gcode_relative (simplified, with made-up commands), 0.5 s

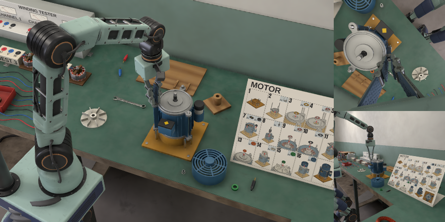R 400 -112 208, 0 0 -100, -91 41 0, 9. Camera -557 -752 1358, 58 36 -73, 51 -86 -2

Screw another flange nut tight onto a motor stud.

G91 G1 X0.0 Y0.0 Z0.0 A0.0 B0.0 C-19.3 S23.8
